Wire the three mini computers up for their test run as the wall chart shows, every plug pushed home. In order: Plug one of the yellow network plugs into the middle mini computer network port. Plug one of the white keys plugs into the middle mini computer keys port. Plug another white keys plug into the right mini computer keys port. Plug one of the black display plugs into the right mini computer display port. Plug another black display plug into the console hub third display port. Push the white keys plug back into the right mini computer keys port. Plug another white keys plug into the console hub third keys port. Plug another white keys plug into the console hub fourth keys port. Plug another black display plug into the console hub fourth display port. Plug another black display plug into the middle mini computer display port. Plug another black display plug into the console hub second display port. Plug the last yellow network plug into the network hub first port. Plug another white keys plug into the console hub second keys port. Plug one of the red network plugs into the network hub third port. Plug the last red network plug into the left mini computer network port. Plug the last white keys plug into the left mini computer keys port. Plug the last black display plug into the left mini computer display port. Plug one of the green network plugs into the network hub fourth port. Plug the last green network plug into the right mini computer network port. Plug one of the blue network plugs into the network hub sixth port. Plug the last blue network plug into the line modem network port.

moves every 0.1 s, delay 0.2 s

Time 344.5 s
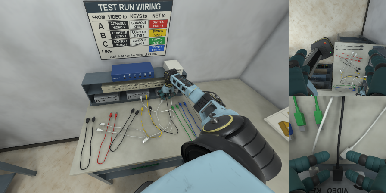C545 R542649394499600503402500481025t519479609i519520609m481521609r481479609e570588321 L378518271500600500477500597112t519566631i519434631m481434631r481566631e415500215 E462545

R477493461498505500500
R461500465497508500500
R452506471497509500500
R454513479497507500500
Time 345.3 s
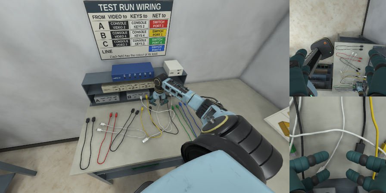C545 R524650376501600500400501492026t519479609i519521609m481522609r481478609e573592317 L378518271500600500477500597112t519566631i519434631m481434631r481566631e415500215 E462545

hold
hold
R500500499
hold
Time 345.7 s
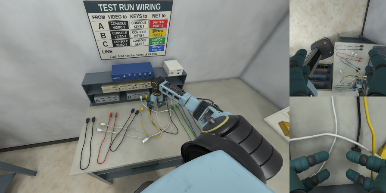C545 R521654375500600500400500493026t519479609i519521609m481522609r481478609e570595316 L378518271500600500477500597112t519566631i519434631m481434631r481566631e415500215 E462545

hold
R497505499500501504500t500499500i500501500
R494510499500502508500
R492512497500502511500
R492511494500503511500
R492507489501503508500
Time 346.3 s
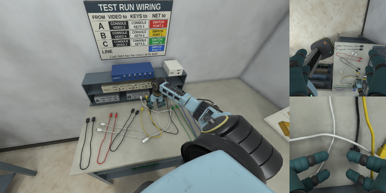C545 R520656375496600500400496494027t519478609i519522609m481522609r481478609e570595316 L378518271500600500477500597112t519566631i519434631m481434631r481566631e415500215 E462545

R492504484500503504500
R493501481500503501500
R492500480
R491500481500502498500
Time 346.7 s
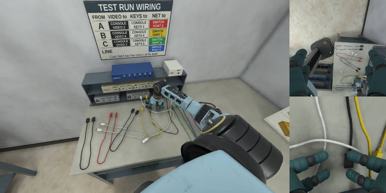C545 R517659373487599500401487497028t519478609i519522609m481522609r481478609e572597313 L378518271500600500477500597112t519566631i519434631m481434631r481566631e415500215 E462545

R491502483500501497500
R491504488500500494500
R492507493500500493500
R493508498499500492500
